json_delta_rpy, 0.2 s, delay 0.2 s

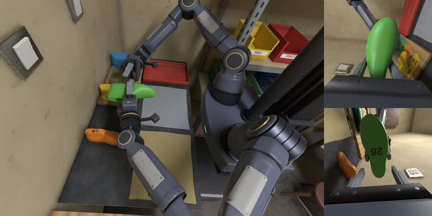R 545 -58 968, 18 98 -1, 0 1 100, 74. L 523 -7 970, 17 -98 1, 0 -1 -100, 58. Base. Camera 423 419 1414, -6 -62 -78, -99 -4 10

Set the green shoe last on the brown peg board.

{"right": {"position": {"x": 2.8, "y": 20.4, "z": 0.3}, "rotation": {"roll": 0.0, "pitch": 0.0, "yaw": 0.3}}, "left": {"grip": 0.44}}
